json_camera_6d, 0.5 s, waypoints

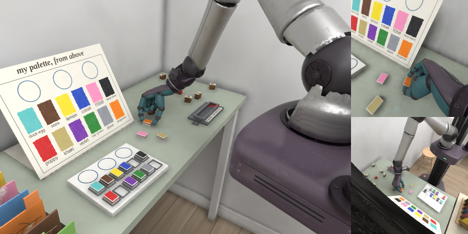R -93 8 917, -21 97 15, -92 -25 31, 19, tips 15 23 124, 16 70 125, 6 44 74, -10 40 66, -21 39 60. Base. Camera 496, 6 -86 -50
{"arm": {"position": [-0.093, 0.008, 0.917], "rotation": [-0.333, 0.072, -0.940, -0.919, -0.251, 0.306], "gripper": 0.019, "thumb": [0.015, 0.023, 0.124], "index": [0.016, 0.070, 0.125], "middle": [0.006, 0.044, 0.074], "ring": [-0.010, 0.040, 0.066], "little": [-0.021, 0.039, 0.060]}, "base": [0.000, 0.000, 0.000]}

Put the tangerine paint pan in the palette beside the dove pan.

{"arm": {"position": [-0.093, 0.001, 0.913], "rotation": [-0.336, 0.071, -0.939, -0.917, -0.253, 0.309], "gripper": 0.001, "thumb": [0.016, 0.030, 0.123], "index": [0.016, 0.061, 0.124], "middle": [0.006, 0.044, 0.073], "ring": [-0.010, 0.040, 0.065], "little": [-0.021, 0.039, 0.059]}, "base": [0.000, 0.000, 0.000]}
